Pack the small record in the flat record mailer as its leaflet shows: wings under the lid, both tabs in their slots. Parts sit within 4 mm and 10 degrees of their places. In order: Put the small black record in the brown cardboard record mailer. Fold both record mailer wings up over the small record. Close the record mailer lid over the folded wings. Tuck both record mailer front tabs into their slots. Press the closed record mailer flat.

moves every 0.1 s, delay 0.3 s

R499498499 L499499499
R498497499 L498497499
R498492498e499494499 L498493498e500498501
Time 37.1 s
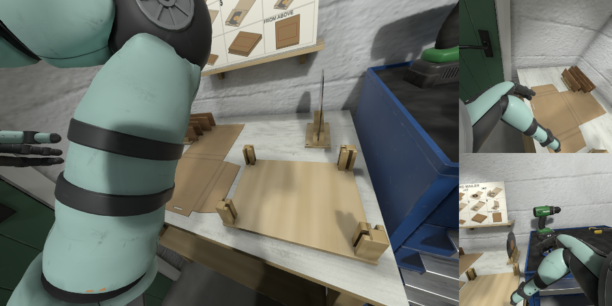C536 R554518258451561562571486569081t513490603i518589604m503590605e606528168 L425515295554560559584462461081t513510603i518411604m503411605e481495293 E542520

R498486498501500499500e497488495 L498488498501500499500e499493501
R497481497e495482493 L497483497e500490501
R497479498e495479493 L497480497e501489500
R498475499e495477495 L498476499e502487498
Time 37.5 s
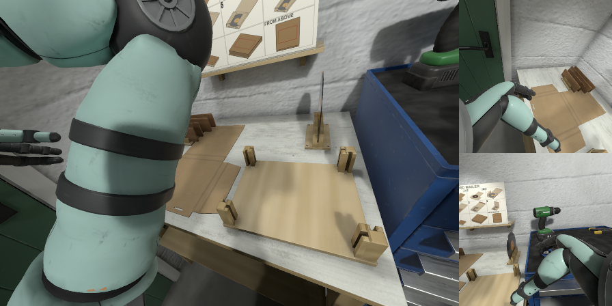C536 R554518259451561562571486569081t513490603i518589604m503590605e607529169 L426515296555560559584462461081t513510603i518411604m503411605e481496293 E541520

R499473499e494476496 L499473499e502486497
R499476499e494477494 L499476499e502487497
R499479500e495479494 L499480500e502489498
R499479500e495479495 L499480500e502489498
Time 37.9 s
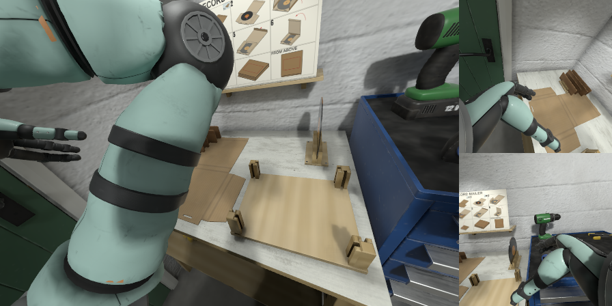C534 R559521263452561563571485568081t513490603i518589604m503590605e608533171 L430518302556559559583462460081t513510603i518411604m503411605e486502298 E542520

R499479500e495479495 L499479500e502488497
R499479499e495478495 L499478499e502488497
R499478499e495478494 L499478499e501488497
R499478500e495478495 L499478499e502488496
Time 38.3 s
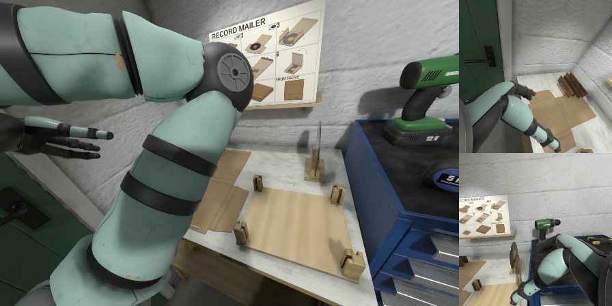C531 R564524269452561564572485568081t513490603i518589604m503590605e610535173 L436522309556559558583462459081t513510603i518411604m503411605e492508303 E542520

R500478500e495478496 L499478500e502488496
R500478500e495478496 L499478500e501489496
R499479500e496481498 L499480500e501490496
R499481500e497483499 L499481500e501490496
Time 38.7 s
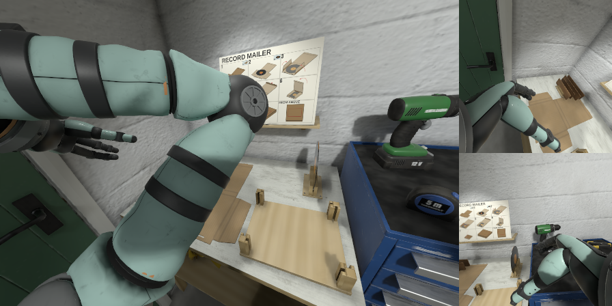C529 R569528274453561564572485567081t513490603i518589604m503590605e612538176 L442526315557559558582462458081t513510603i518411604m503411605e498515307 E542520

R500480500e496481497 L499480500e501489496
R499480500e496480497 L499480500e501490496
R499482499e497483498 L499482500e501491497
R499480500e497482499 L499480500e501490497
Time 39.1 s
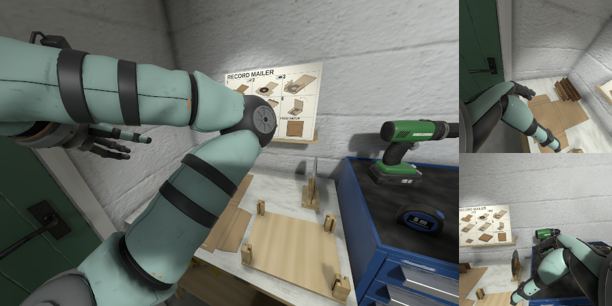C527 R574530279453561564573485567081t513490603i518589604m503590605e614540178 L446528320557559557582462458081t513510603i518411604m503411605e502520310 E542520

R499480500e496480498 L499480500e501489496
R499482500e497482499 L499482500e501490496
R500481500e497482499 L500481500e501489496
R500479500e497479498 L500479500e501488495
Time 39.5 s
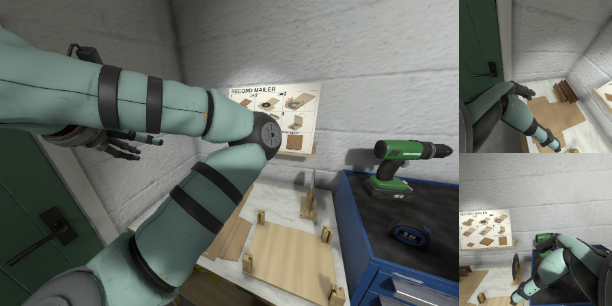C525 R578532283453561564573485567081t513490603i518589604m503590605e616541181 L450529325557559557582462458081t513510603i518411604m503411605e505525312 E542520

R499480500e497480499 L499480500500500500500e501488496
R499483500e497481499 L499483500e501490496
R500487501499500500500e498485498 L499487500e501492498
R500492501e499491500 L499492500e502497500
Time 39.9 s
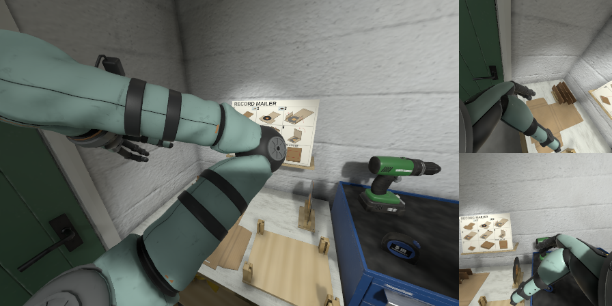C524 R581534287454561564573485567081t513490603i518589604m503590605e617543183 L454531329557559557582462458081t513510603i518411604m503411605e509529314 E542520

L500495501e503500499
L500498500499500501500
L499498499
hold
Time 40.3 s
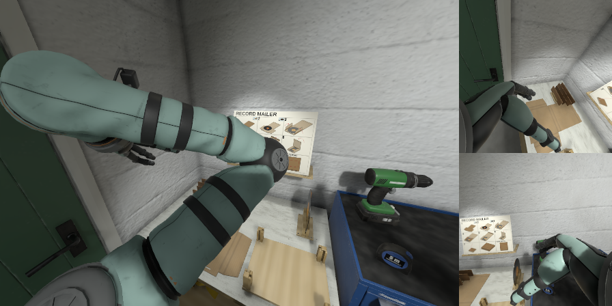C523 R584538290453561564573486567081t513490603i518589604m503590605e618544185 L456534332557559557582462458081t513510603i518411604m503411605e511533316 E542520

hold
B500500501
B502504508
B506512521
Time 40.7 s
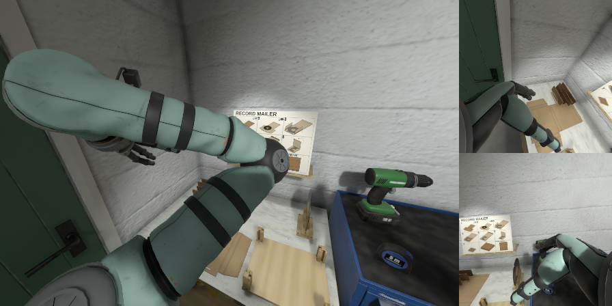C523 R584538289453561564573486567081t513490603i518589604m503590605e618543185 L456534331556560557583462458081t513510603i518411604m503411605e511533315 E542520

R497499503500500500500 B511519535
B514526548
B517533558
L496500504500500499500 B519537565
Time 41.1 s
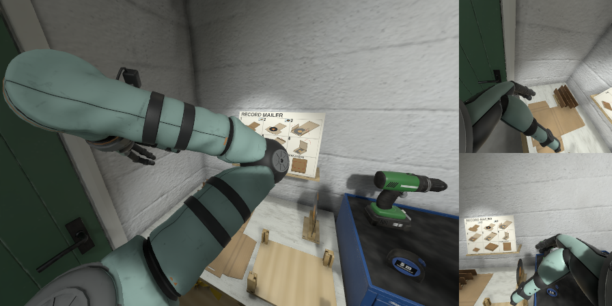C522 R584537290453561564573486566081t513490603i518589604m503590605e617543185 L456534332556560557583463458081t513510603i518411604m503411605e512533317 E541520

B520538569
B519538570
B518538568
R498497496 B517534561
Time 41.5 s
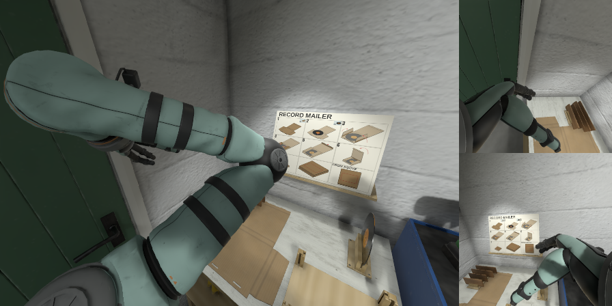C523 R583538290453561564573486567081t513490603i518589604m503590605e617543179 L456534332557560557582462458081t513510603i518411604m503411605e513533312 E541520

B515528551
B512522540
B508515527
B504506512
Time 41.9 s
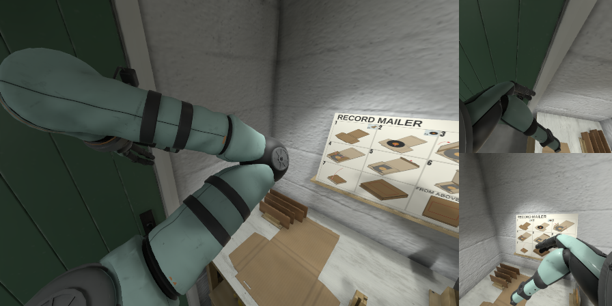C523 R583537289453561564573486567081t513490603i518589604m503590605e618543179 L456534331557560557582461458081t513510603i518411604m503411605e514532312 E542520

hold
hold
hold
hold
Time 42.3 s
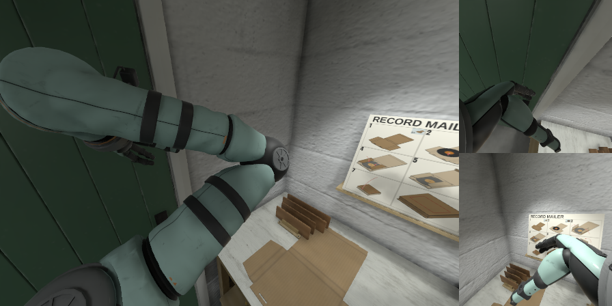C523 R584537289454561564573486567081t513490603i518589604m503590605e619543182 L456534331557560557582461458081t513510603i518411604m503411605e512532313 E542520

hold
hold
hold
hold
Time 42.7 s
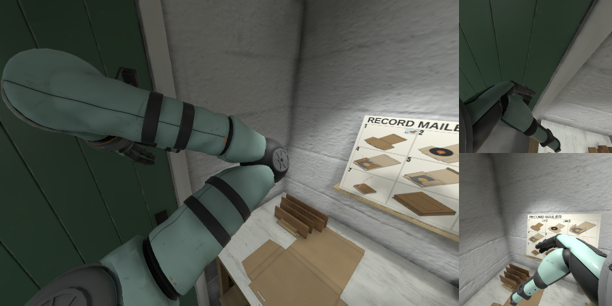C523 R584537290453561564573486567081t513490603i518589604m503590605e618543185 L456534332557560557582462458081t513510603i518411604m503411605e511532316 E542520

hold
hold
L499500500499500501500
L497502500498501504500
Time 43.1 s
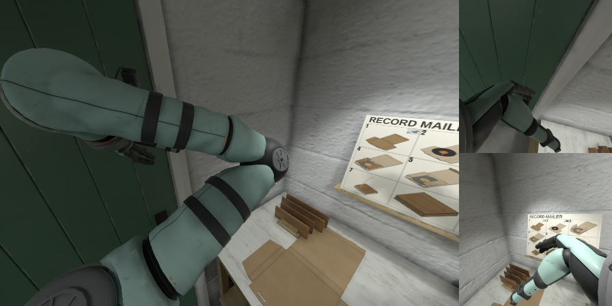C523 R584537289453561564573486567081t513490603i518589604m503590605e618543185 L456534331557560557582462458081t513510603i518411604m503411605e511532315 E542520

L496505499497502508500
L494508497494503513500
L492511496492504518500e501520508
L489512495489505523500e501524508
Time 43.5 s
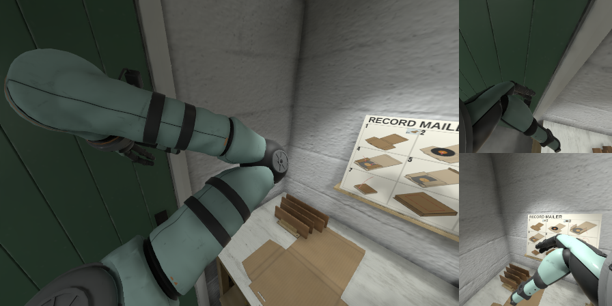C523 R584537289453561564573486567081t513490603i518589604m503590605e618543185 L456535331554563555584465458081t513510603i518411604m503411605e511533316 E542520

L486512493486506528500e499528509
L482512492484506532500e498534510
L477509490481505536500e495539511
L473503489478505540500e493543511
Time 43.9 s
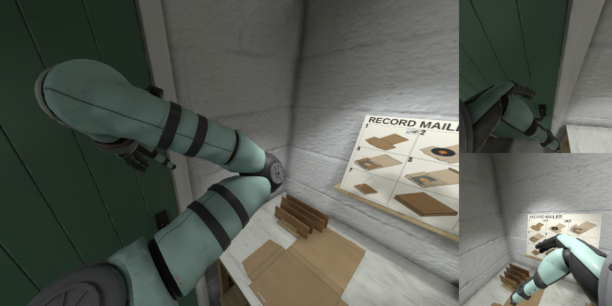C523 R584537289453561564573486567081t513490603i518589604m503590605e618543185 L452541329534584541588486456081t513510603i518411604m503411605e511541319 E542520

L472495489474504544500e490547509
L473486489472502548500e487553507
L476474490470500552500e483557505
L484463493468498555500e478559502
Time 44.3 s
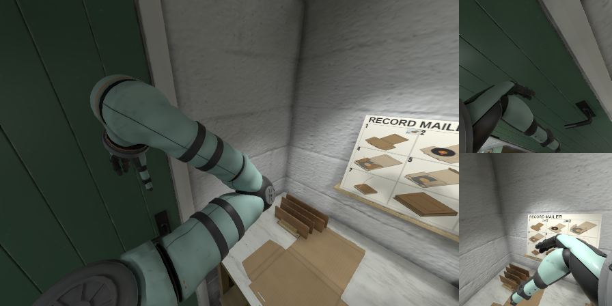C523 R584537289453561564573486567081t513490603i518589604m503590605e618543185 L440544324482598511582521447081t513510603i518411604m503410605e509557324 E542520

L498454497468495558500e474560497
L514448503469493561500e469561493
L534448510471491563500e464561488
L556455516474490565500e460559483
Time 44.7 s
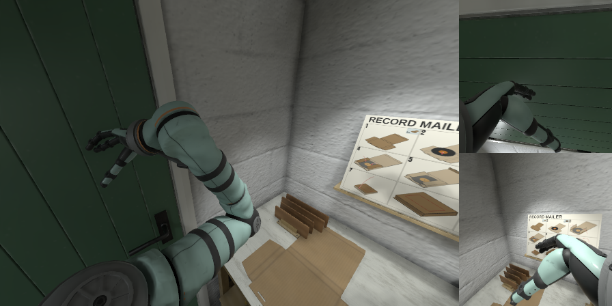C523 R584537289453561564573486567081t513490603i518589604m503590605e618543185 L430530319418550472553548430081t513510603i518411604m503410605e502580326 E542520

L576469520478490567500e455557477
L592490520484491568500e451553472
L601515517490493567500e448548467
L603540509495497565500e447541464
